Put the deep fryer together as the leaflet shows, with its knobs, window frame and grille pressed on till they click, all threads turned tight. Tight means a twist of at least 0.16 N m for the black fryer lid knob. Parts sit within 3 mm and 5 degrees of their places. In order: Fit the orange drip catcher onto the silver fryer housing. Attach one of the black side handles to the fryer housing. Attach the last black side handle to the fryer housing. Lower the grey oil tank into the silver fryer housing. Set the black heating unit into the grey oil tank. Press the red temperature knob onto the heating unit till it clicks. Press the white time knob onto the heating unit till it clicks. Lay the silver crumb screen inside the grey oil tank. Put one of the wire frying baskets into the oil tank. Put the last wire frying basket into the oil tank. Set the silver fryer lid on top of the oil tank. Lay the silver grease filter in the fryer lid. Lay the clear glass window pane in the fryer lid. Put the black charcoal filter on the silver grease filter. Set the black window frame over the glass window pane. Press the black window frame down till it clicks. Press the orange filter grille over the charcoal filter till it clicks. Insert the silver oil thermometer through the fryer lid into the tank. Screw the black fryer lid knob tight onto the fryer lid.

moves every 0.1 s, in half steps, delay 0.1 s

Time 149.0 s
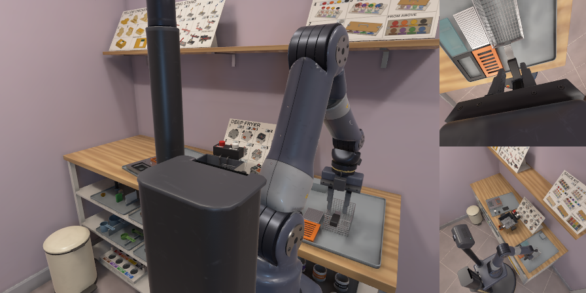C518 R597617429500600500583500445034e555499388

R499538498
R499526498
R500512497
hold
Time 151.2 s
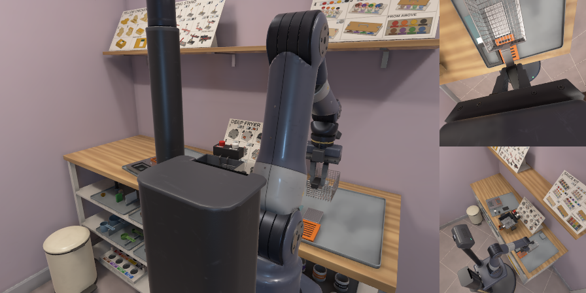C518 R577593440501600500584499446021e538494377

R407478549
R407480549
R407480549503498500500
R405480550
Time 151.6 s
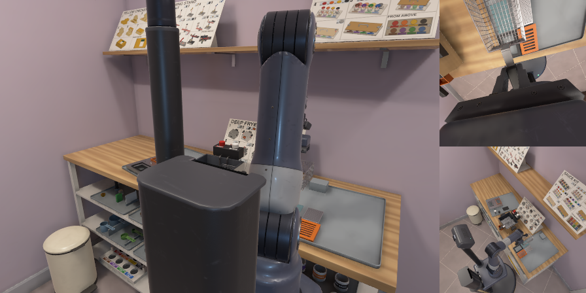C518 R556589450501600500584499446021e534494379

R408480550
R408480550
R407480549
R407480549
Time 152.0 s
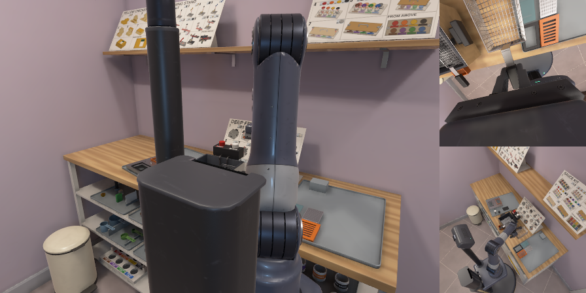C518 R536584461501600500584499446021e531495385

R407480549503498500500
R407480549
R409480547
R411480548
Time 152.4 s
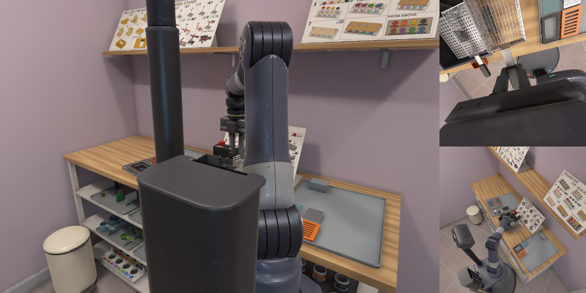C518 R515580472501600501585499447021e526497394

R407480549
R409480547503498500500
R410480546
R410480546
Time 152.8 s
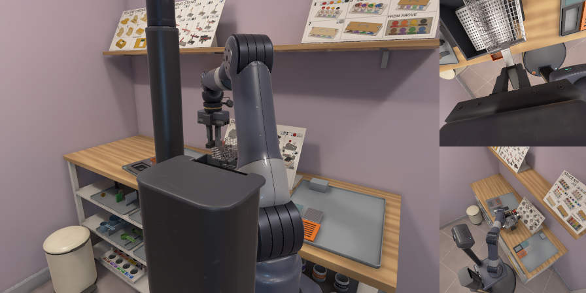C518 R495575483501600501585499448021e517503405

R410486546
R418498543
R440526530
R467550516503500500500
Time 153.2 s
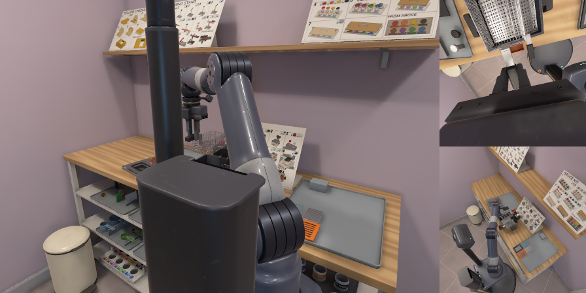C518 R476574493501600501585500448021e508512416

R491556504
R499548498
R502526496
hold
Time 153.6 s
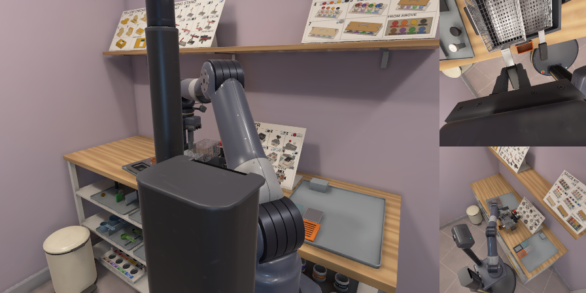C518 R473586494501600502585500448021e506514418

R502496499
hold
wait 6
R503496498
hold
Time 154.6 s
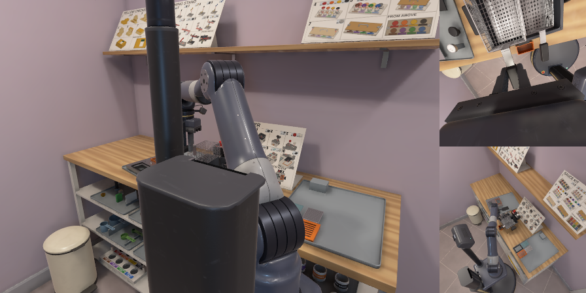C518 R473586494501600502585500448021e507514418

hold
hold
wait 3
R500512497
R500528497500498500500
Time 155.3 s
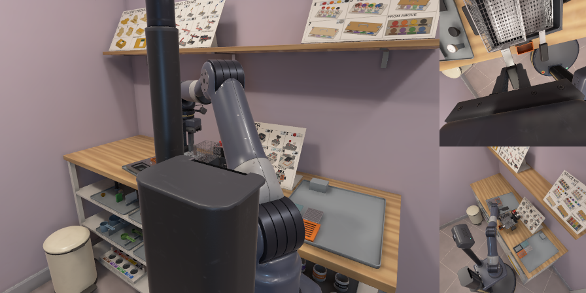C518 R473587494501600502585500448021e507514418

R500538497
R502542499
R502552499
R502560496
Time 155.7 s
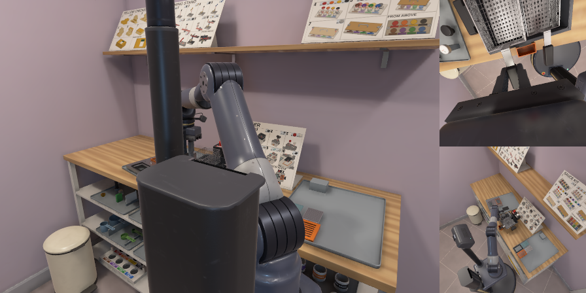C518 R473597495501600501586500449021e506516420

R502556496
R500544497
R502524499
R502506499
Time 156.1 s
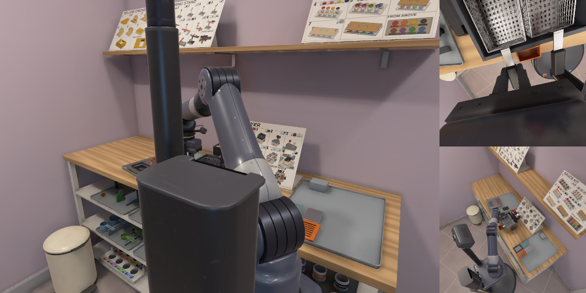C518 R473607494501600501586500448021e505518422

hold
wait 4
R502504499
R502510499
R502512499
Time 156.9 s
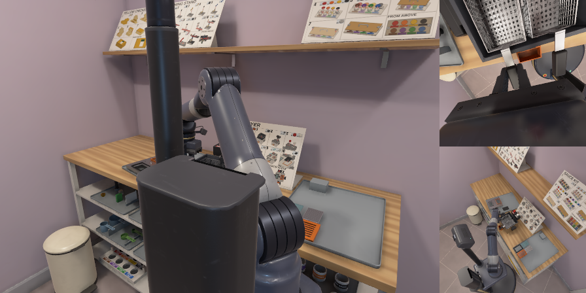C518 R473608494501600501586500448021e505518423

R502510499
hold
hold
R500498497
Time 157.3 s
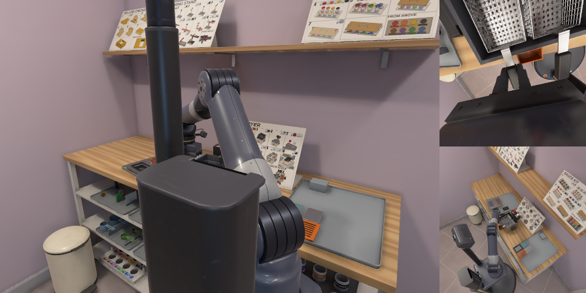C518 R473610495501600501586500448021e504519423

hold
R502500499500500500510
R502500499500500500507
hold
hold
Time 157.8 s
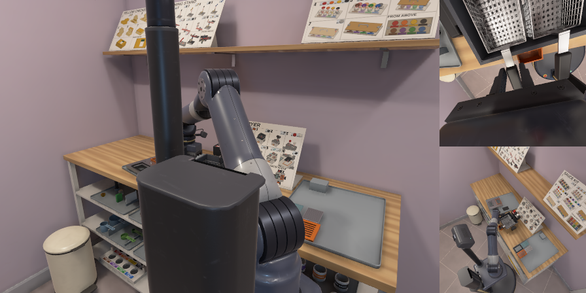C518 R473610495501600501586500448028e504519423

hold
hold
R500472497
R502442499
R505416504
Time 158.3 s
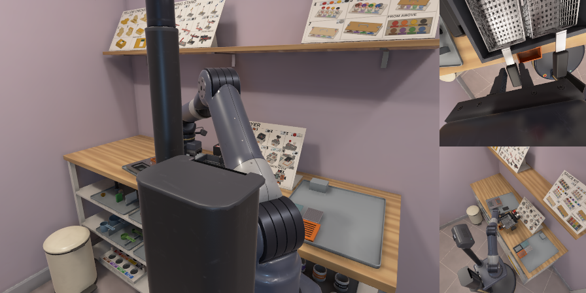C518 R473606495501600501586500448028e505518422

R512414514
R530456540
R549508566
R559536576
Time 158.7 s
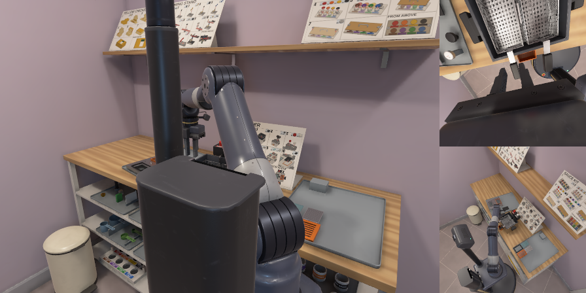C518 R479595503501600501586500449028e508520425

R556540573
R544532555
R532524539
R515510518
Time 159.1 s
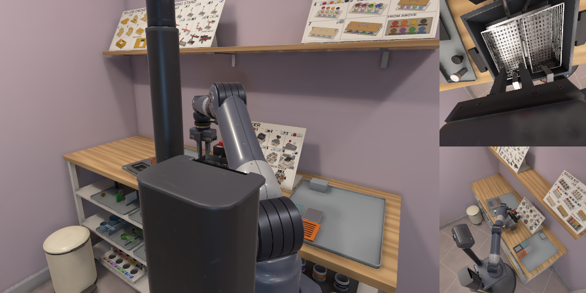C518 R489602516501600501586500449028e511530435

R506502505
hold
R500498497
hold
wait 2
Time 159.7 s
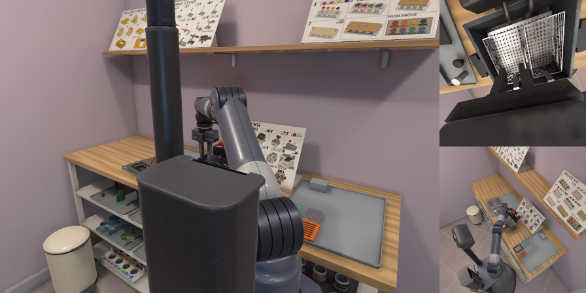C518 R490602517501600501586500449028e511531436

hold
R499498496
hold
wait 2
B500502500
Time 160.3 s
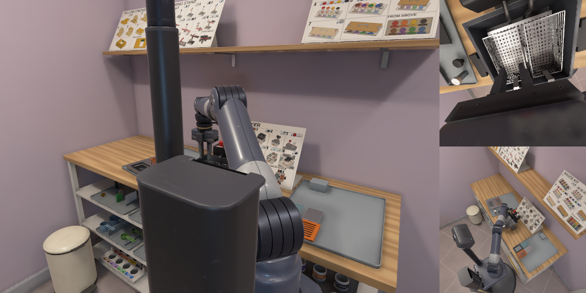C518 R489602517501600501586500449028e511531436

B500509500
R500498500 B500519500
B500529500
B500537500
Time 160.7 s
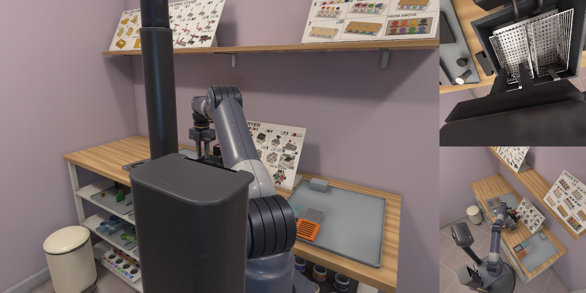C518 R483602521501600501586500449028e505531441

B500545500
B501551501
B501557501
B501562500
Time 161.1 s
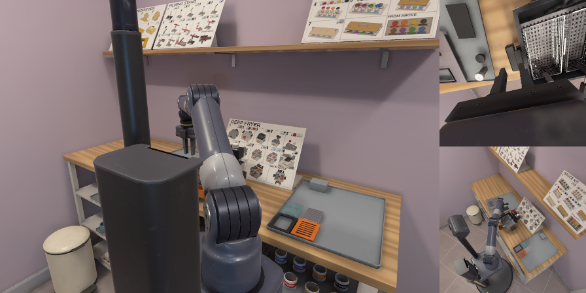C518 R465602534501600501586500449028e486531453

B500566500
B500568500
B501568500
B501566501
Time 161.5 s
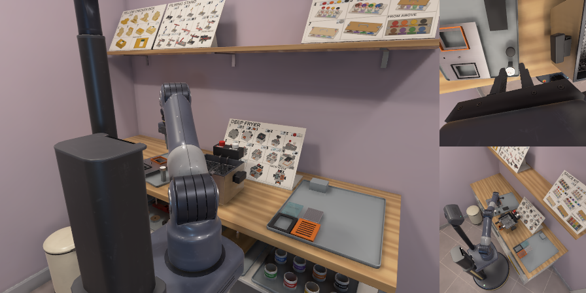C518 R441603552501600501586500449028e462531471

B500564501
B500559500
B501554500
B501548500
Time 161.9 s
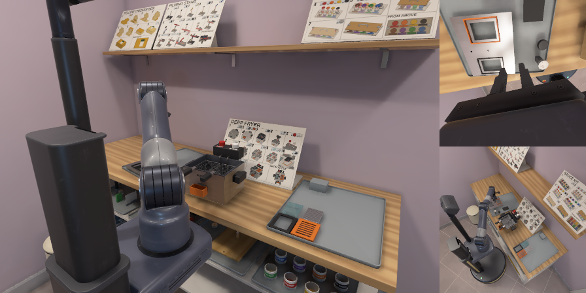C518 R419602567501600501586500449028e441531486

B500539500
B500530500
B500521500
B500512500
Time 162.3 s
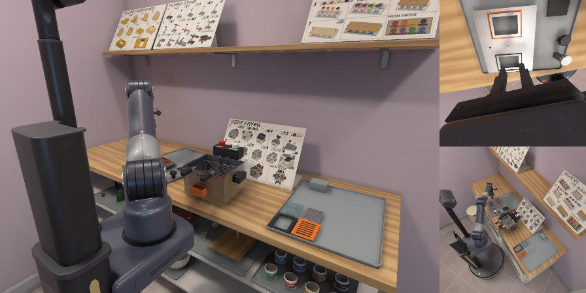C518 R408602575501600501586500449028e429530494

hold
hold
hold
hold
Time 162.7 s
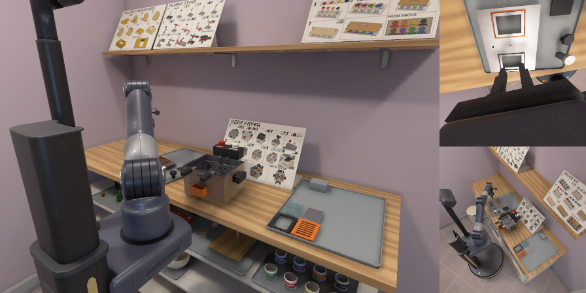C518 R407602576501600502586500449028e429531495

hold
hold
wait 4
R503506500500484500540
R505518504500466500540
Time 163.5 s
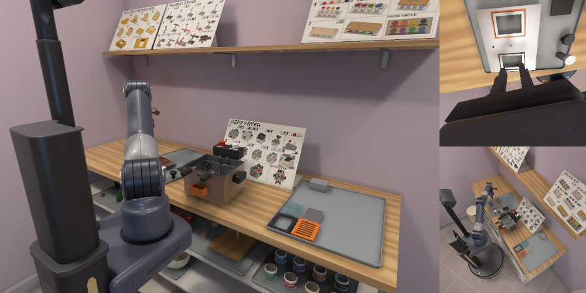C518 R407603576501600501588500453032e429531495

R506530505500448500540
R506536505498434501540
R506538508497430500534
R507538510499430498500
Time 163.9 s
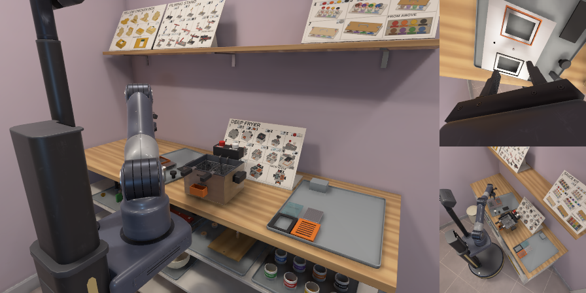C518 R408611578500600501600500497068e429535498

R507540507500428500500
R507540507500428500500
R507540507500430500500
R507536507498434501500
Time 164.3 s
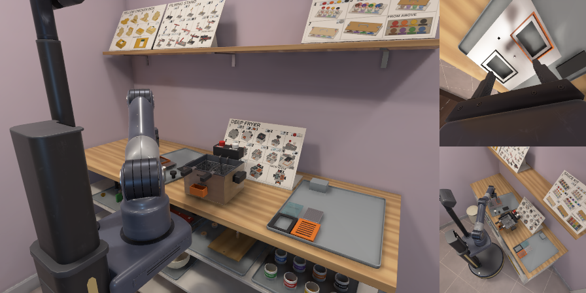C518 R410620580500600500587500550084e429540501

R506526505500448500500
R502518503500464500500
R502508499500482500500
hold
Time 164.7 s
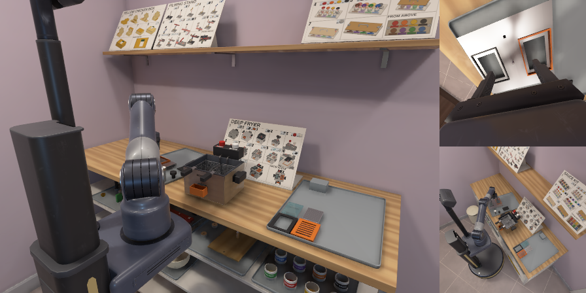C518 R410625581500600500569500573084e429543503

hold
hold
R499498498
hold
hold
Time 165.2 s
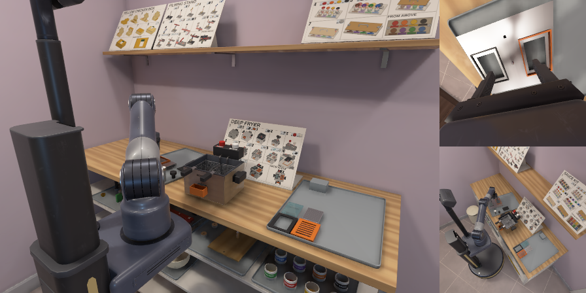C518 R410625582500600500569500572084e429543503

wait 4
R500520497
R500540497
R500548497
R500544497
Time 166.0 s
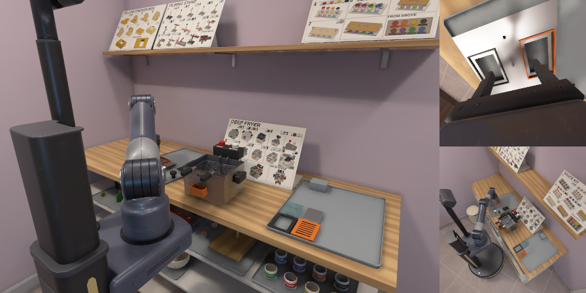C518 R410631581500600500569500572084e429546504

R502534499
R500526497
R500512497
R500502497
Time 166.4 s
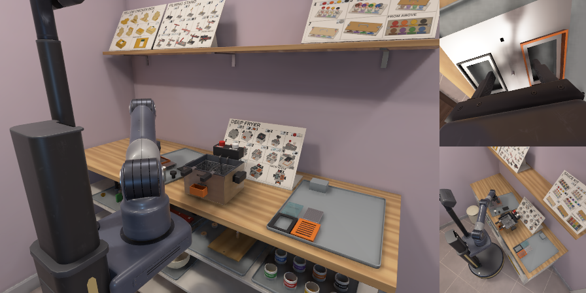C518 R410638581500600500569500572084e429549505

hold
hold
R500498497500500500460
R500498497500500500460
R500498497500500500460
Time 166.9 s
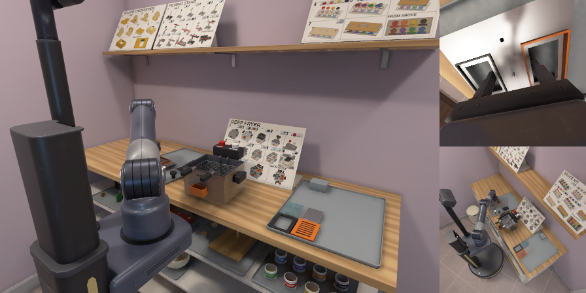C518 R410638581500600500569500572072e429549505

R500498497500500500460
R500498497500500500490
R500498497500500500490
R500498497500500500490
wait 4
R502468499
R502436499
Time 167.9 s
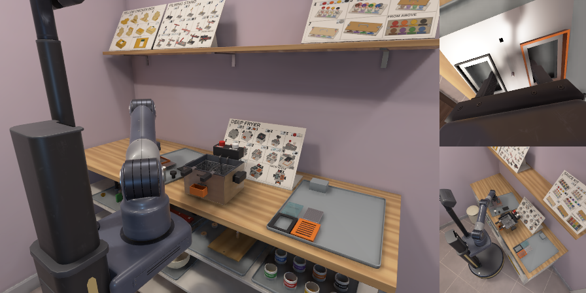C518 R410638581500600500569500572072e429549505

R500406500
R500390497
R507384493500504500500
R517390486500508500500
